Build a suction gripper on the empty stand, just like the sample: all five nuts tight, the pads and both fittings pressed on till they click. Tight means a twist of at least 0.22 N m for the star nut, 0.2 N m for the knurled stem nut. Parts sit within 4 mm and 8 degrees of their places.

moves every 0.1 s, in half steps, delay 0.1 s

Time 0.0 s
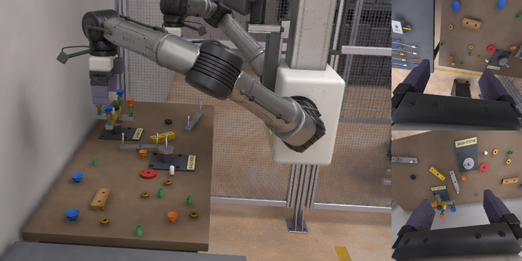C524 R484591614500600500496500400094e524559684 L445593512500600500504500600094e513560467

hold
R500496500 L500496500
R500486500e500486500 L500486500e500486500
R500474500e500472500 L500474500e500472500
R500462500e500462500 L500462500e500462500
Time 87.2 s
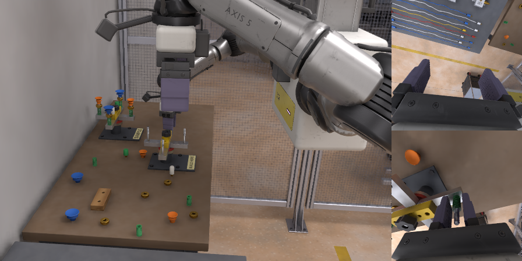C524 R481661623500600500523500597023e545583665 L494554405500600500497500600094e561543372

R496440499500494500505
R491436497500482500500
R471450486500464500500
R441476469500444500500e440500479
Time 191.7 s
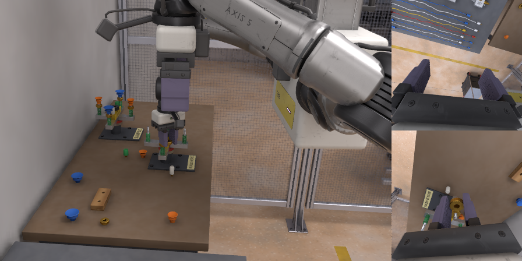C524 R482646561500600499420500440025e498559631 L494554405500600500497500600094e561542371

R451482599500416500500e558508565
R451488599500414500500e559526563
R454498596500412500500e552534552
R457508589501410503500
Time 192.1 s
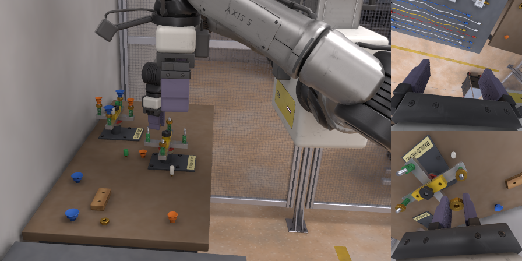C524 R472642583501600499470499405025e511559645 L494554405500600500496500600094e561542371

R464518572501414503500
R477528549502426501500
R487530525502448501500
R495518509500474500500
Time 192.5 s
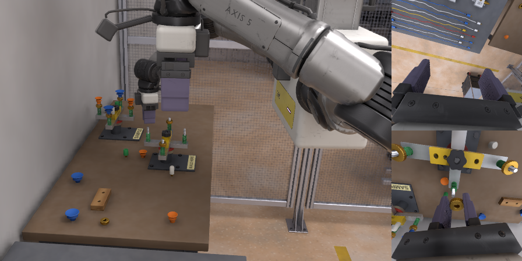C524 R464645598500600500530500405025e517564650 L494554405500600500497500600094e561542371

hold
hold
R501508498
R501518498
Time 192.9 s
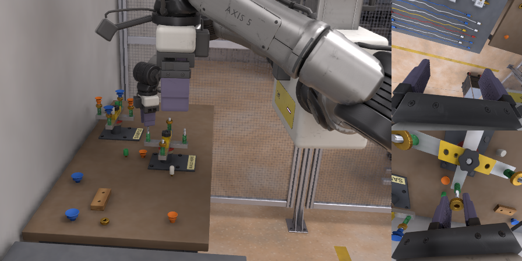C524 R463647599500600500541500409025e516565650 L494554405500600500497500600094e561542371

R501524498
R500526500
R500524500
R500520500500508500500e498518499
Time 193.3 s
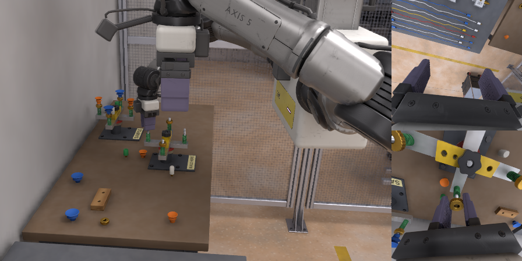C524 R463652599500600500541500409025e515567650 L494554405500600500497500600094e561542371

R498512499500548500500e501520503
R500504500500590500500
R500502500500612500500
R500502500500616500500
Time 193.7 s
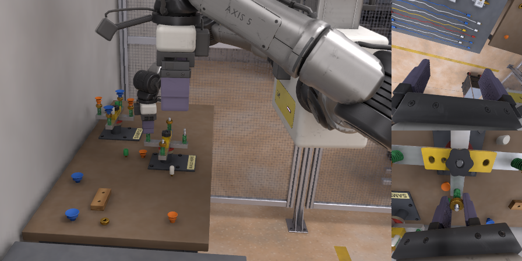C524 R463654599500600500508500400025e515571650 L494554405500600500497500600094e561542371

R500502500500618500500e499502502
R500502500500616500500
R500504500500616500500
R500504500500618500500
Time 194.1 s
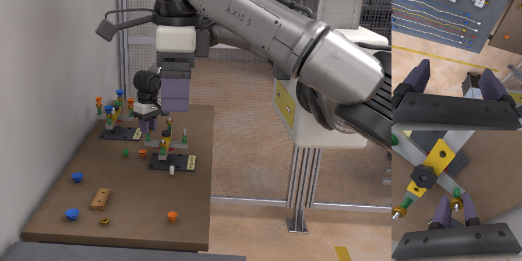C524 R463654599500600500430500429025e516572650 L494554405500600500497500600094e561542371

R500504500500618500500e498500499
R500504500500616500500
R500502500500616500500
R500502500500618500500
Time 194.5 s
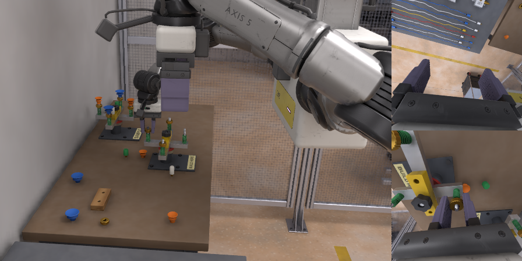C524 R463654599500600500400500507025e516572650 L494554405500600500497500600094e561542371

R500502500500618500500e500504500
R500502500500616500500
R500502500500616500500
R500502500500616500500e500504500
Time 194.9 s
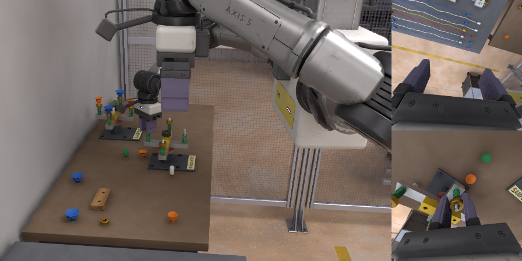C524 R463655599500600500441500580025e516574651 L494554405500600500497500600094e561542371

R500502500500616500500
R500502500498614499500
R500502500498616499500e500500500
R500502500500616500500
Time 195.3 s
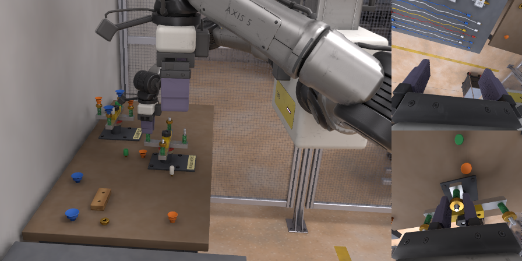C524 R463655599500600500522500598025e517575651 L494554405500600500497500600094e561542371

R500502500500616500500
R500502500500616500500
R500502500500616500500e500502500
R500502500500614500500
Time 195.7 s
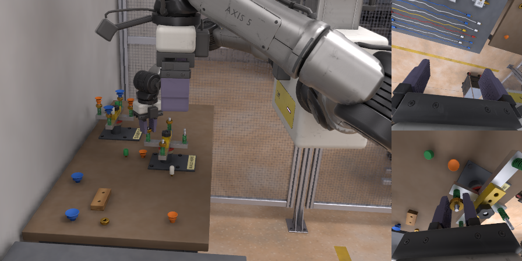C524 R463655599500600500589500546025e517576651 L494554405500600500497500600094e561542371

R500502500500616500500
R500504500500608500510
R500502500500568500506
R500502500500526500500
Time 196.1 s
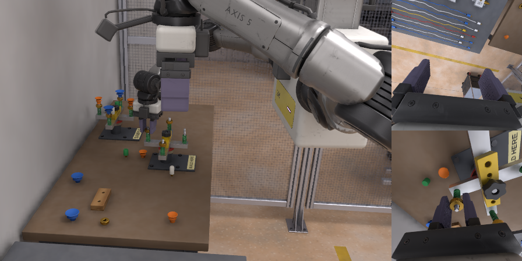C524 R463655599500600500594500466025e518577651 L494554405500600500497500600094e561542371

hold
R500500500500492500500
R500500500500450500500e498494499
R500500500500406500500
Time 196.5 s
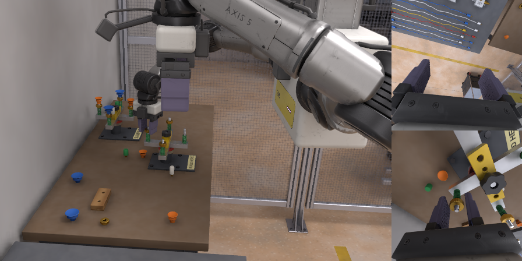C524 R463655599500600500590500457031e518577651 L494554405500600500497500600094e561542371

R500500500500384500500e498492499
R500500500500380500500
R500498500500382500500
R500500500500380500500e498492499
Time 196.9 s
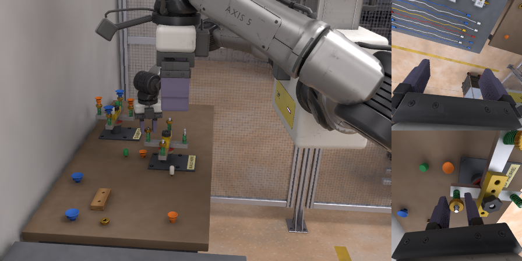C524 R463655599500600500595500533031e517576651 L494554405500600500497500600094e561542371

R500500500500380500500
R498498499500382500500
R500500500500382500500e498492499
R500500500500382500500
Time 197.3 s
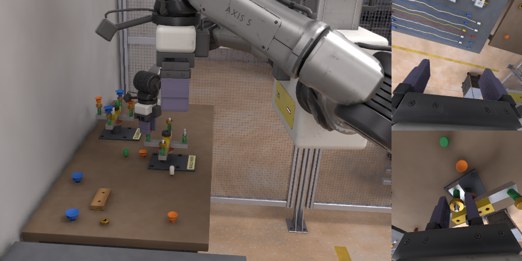C524 R463655599500600500534500594031e517575651 L494554405500600500497500600094e561542371

R500500500500380500500
R500500500500380500500
R500500500500380500500e500496500
R500498500500380500500
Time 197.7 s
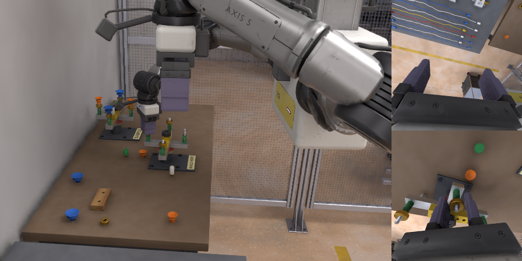C524 R463655599500600500449500586031e517574651 L494554405500600500497500600094e561542372

R500500500500382500500e498492499
R500500500500382500500
R500498500500382500500
R500500500500382500500e498492499
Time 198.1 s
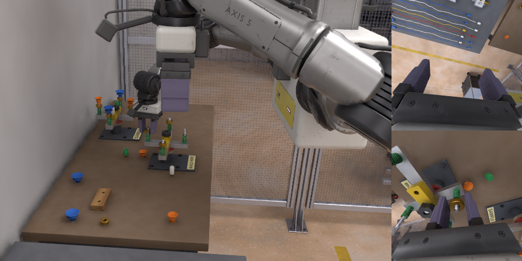C524 R463655599500600500401500515031e516573650 L494554405500600500496500600094e561542371

R500502500500380500500
R500500500500380500500
R500500500500380500500
R499498502500382500500e496494499
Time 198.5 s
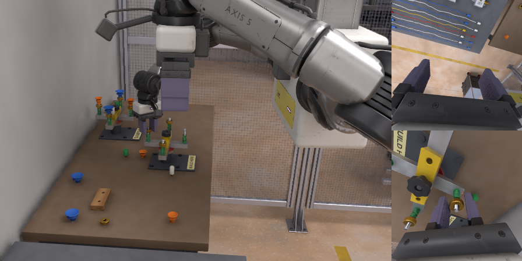C524 R463655599500600500426500433031e516572650 L494554405500600500497500600094e561542371

R499500502500382500500
R500500500500380500500
R501500498500380500500e497494497 Le500502500
R500500500500390500469
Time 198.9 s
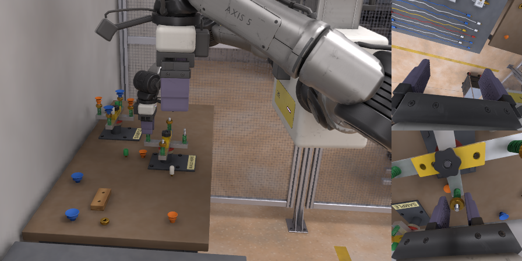C524 R463655599500600500505500400031e516572650 L494554405500600500497500600094e561542371

R500498500500432500500
R500500500500474500500
R500500500
hold
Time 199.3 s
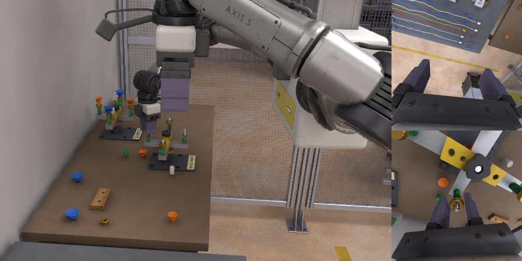C524 R463655599500600500555500417027e515571650 L494554405500600500497500600094e561542371

hold
hold
hold
R500500500500550500500
R500500500500598500500e502500501
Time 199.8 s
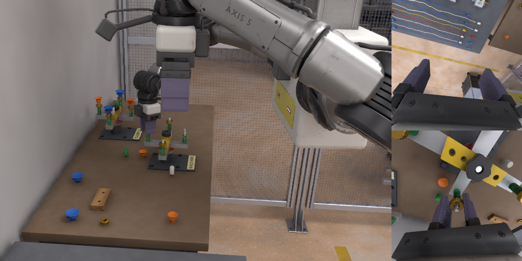C524 R463655599500600500552500415025e515571650 L494554405500600500497500600094e561542371

R500500500500618500500
R500500500500618500500
R500500500500620500500e499502502
R500500500500618500500
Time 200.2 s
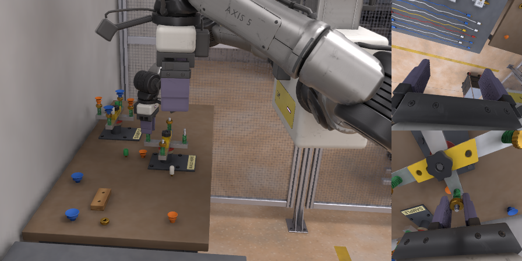C524 R463655599500600500469500405025e516572650 L494554405500600500497500600094e561542371

R500500500500618500500
R500500500500620500500e498502499
R500500500500620500500
R500500500500618500500
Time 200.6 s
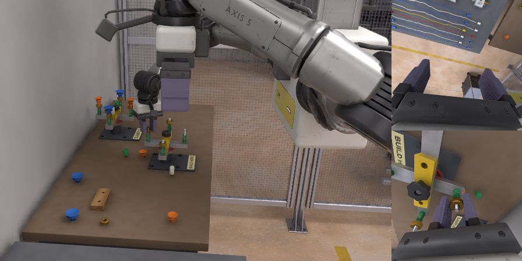C524 R463655599500600500407500464025e516572650 L494554405500600500497500600094e561542371

R500500500498618499500
R500500500498618499500e500502500
R500500500500620500500
R500500500501620498500
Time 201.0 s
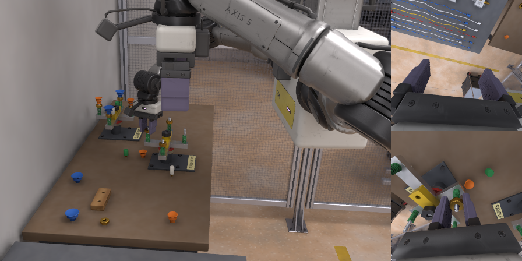C524 R463655599500600500413500549025e516573651 L494554405500600500497500600094e561542371

R500500500500620500500e500502500
R500500500500618500500
R500500500500618500500
R500500500500620500500
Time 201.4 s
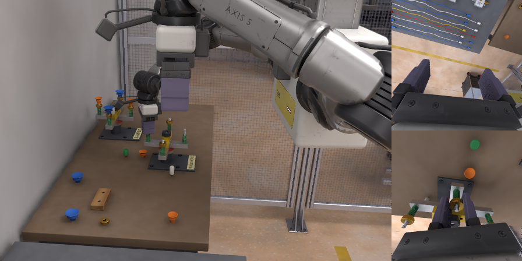C524 R463655599500600500483500599025e516574651 L494554405500600500497500600094e561542371

R500500500500620500500e500502500
R500500500500618500500
R500500500500618500500
R500500500500620500500e500502500
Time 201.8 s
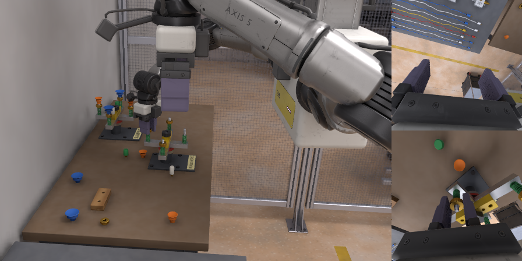C524 R463655599500600500565500576025e517575651 L494554405500600500497500600094e561542371

R500500500500620500500
R500500500500618500500
R500500500500618500500e500502500
R500500500500612500510
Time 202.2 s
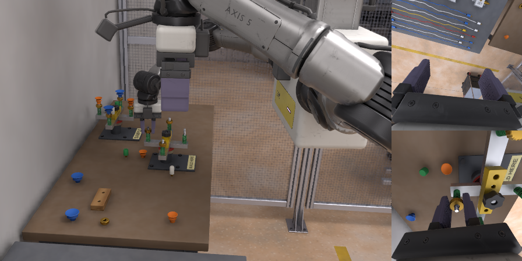C524 R463655599500600500600500497025e517576651 L494554405500600500497500600094e561542371

R500500500500570500506
R500500500500526500500
hold
hold
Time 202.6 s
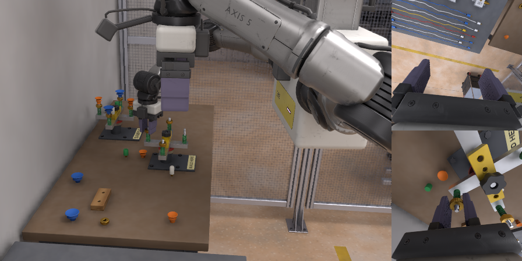C524 R463655599500600500590500456025e517576651 L494554405500600500497500600094e561542371

hold
hold
hold
R500500500500492500500
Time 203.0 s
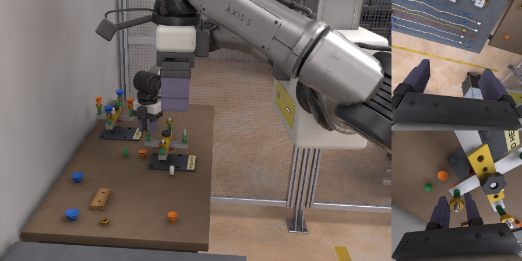C524 R463655599500600500590500456031e517576651 L494554405500600500497500600094e561542371

R500500500500452500500
R500500500500408500500
R500500500500386500500e498490499
R500500500500382500500
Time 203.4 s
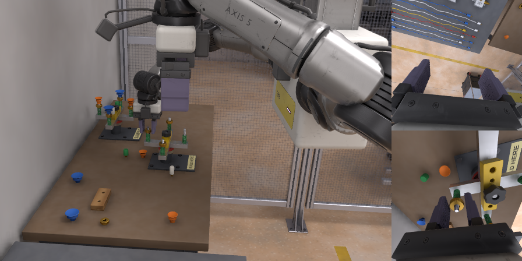C524 R463655599500600500600500501031e517577651 L494554405500600500497500600094e561542371

R498500499500380500500
R500500500500380500500
R500500500500380500500e498492499
R500500500500380500500
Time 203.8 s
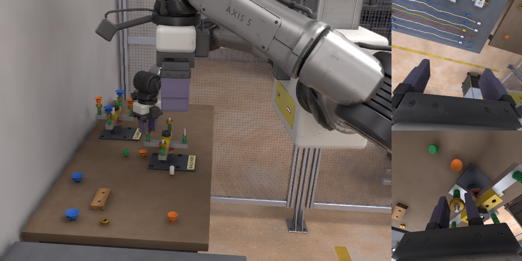C524 R463655599500600500562500578031e517576651 L494554405500600500497500600094e561542371

R500498500500382500500
R502500501500382500500e500496500
R502500501500382500500
R498500499500380500500
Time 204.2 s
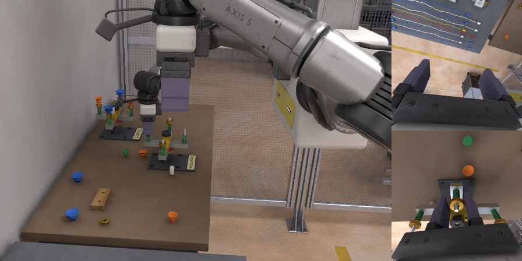C524 R464655599500600500479500598031e517574651 L494554405500600500497500600094e561542371

R498500499500380500500e498494499
R500500500500380500500
R500500500500382500500
R502500501500382500500e498492499
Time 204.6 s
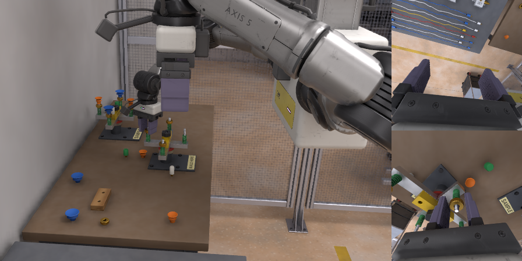C524 R463655599500600500411500545031e516573651 L494554405500600500497500600094e561542371

R500500500500382500500
R498500499500382500500
R500500500500382500500
R500500500500380500500e496492499
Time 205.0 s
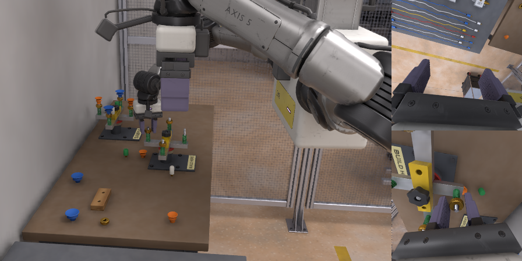C524 R463655599500600500408500460031e516573650 L494554405500600500497500600094e561542371

R500500500500380500500
R500498500500380500500
R502500501500382500500
R500500500500382500500e496494499
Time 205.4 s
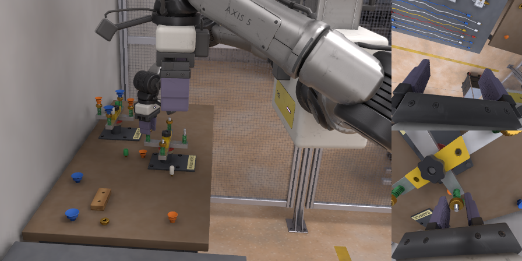C524 R463655599500600500473500404031e516572650 L494554405500600500497500600094e561542371

R498500499500382500500
R498500499500388500469
R502502501500430500500
R502500501500474500500
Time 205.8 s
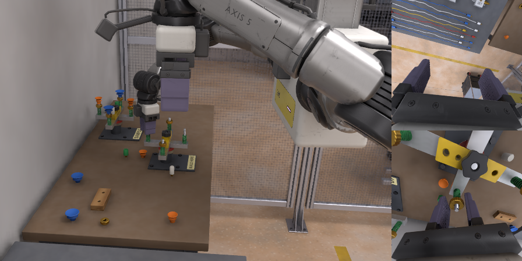C524 R463655599500600500552500415031e515571650 L494554405500600500497500600094e561542371

hold
hold
hold
R500500500500550500500e497494497 Le499500502
R500500500500600500500
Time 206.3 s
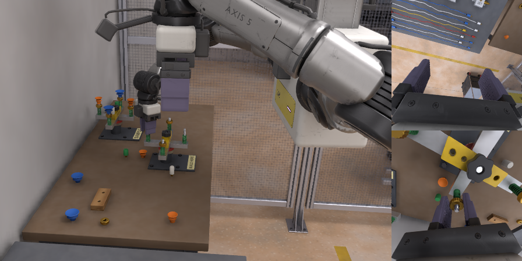C524 R463655599500600499556500417025e515571650 L494554405500600500497500600094e561542371

R500500500500618500500
R500500500500618500500
R500500500501620498500e497502501
R500500500501620498500
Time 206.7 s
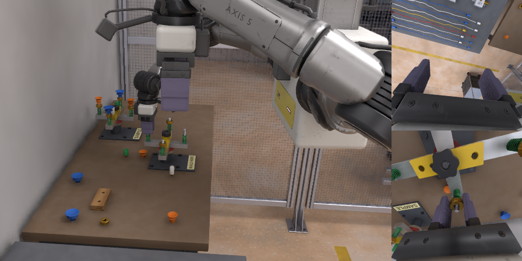C524 R463655599500600500480500402025e516572650 L494554405500600500497500600094e561542371

R500500500500620500500
R500500500500618500500e500504500
R500500500500618500500
R500500500500620500500
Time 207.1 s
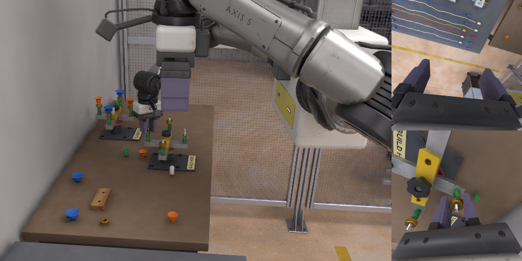C524 R463655599500600500411500454025e516572650 L494554405500600500497500600094e561542371

R500500500500620500500e500504500
R500500500500618500500
R500500500501620498500e500502500
R500500500500620500500
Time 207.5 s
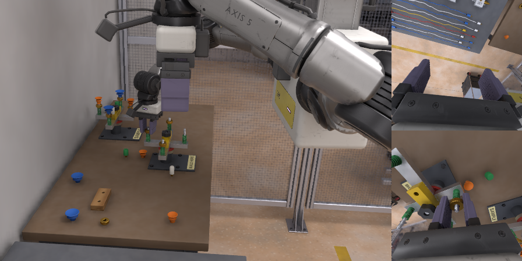C524 R463655599500600500408500539025e516573651 L494554405500600500497500600094e561542371

R500500500500618500500e500502500
R500500500500618500500
R500500500500620500500
R500500500500620500500e500502500
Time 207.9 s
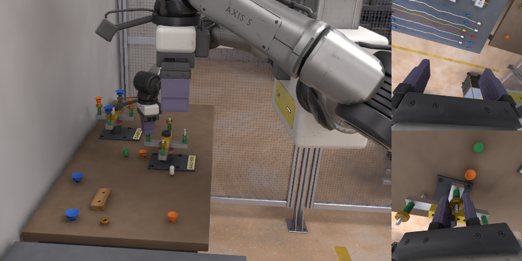C524 R463655599500600500472500596025e516574651 L494554405500600500496500600094e561542371

R500500500500620500500
R500500500500620500500
R500500500500620500500e500502500
R500500500500618500500
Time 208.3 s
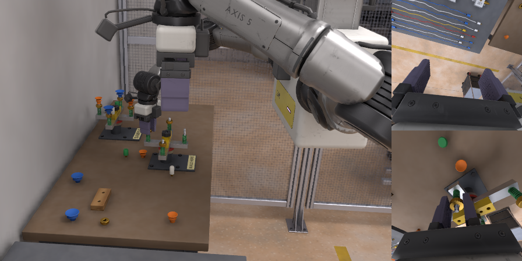C524 R463655599500600500557500582025e517575651 L494554405500600500497500600094e561542371

R500500500500620500500
R500500500500620500500
R500500500500620500500e500502500
R500500500500612500510
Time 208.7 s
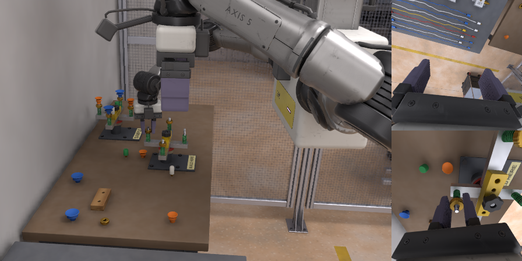C524 R463655599500600500600500508025e517577651 L494554405500600500497500600094e561542371

R500500500500570500506
R500500500500526500500
hold
R500500500500492500500
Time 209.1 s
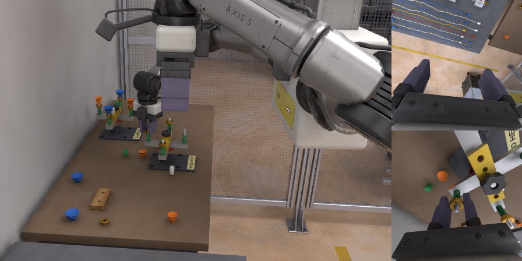C524 R463655599500600500590500455031e517577651 L494554405500600500497500600094e561542372

R500500500500450500500
R500500500500406500500e498490499
R500500500500384500500
R498500499500380500500
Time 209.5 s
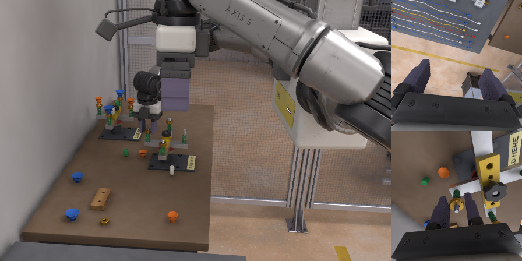C524 R463655599500600500599500489031e517576651 L494554405500600500497500600094e561542371

R500500500500382500500
R502500501500382500500e498492499
R502500501500380500500
R500498500500380500500
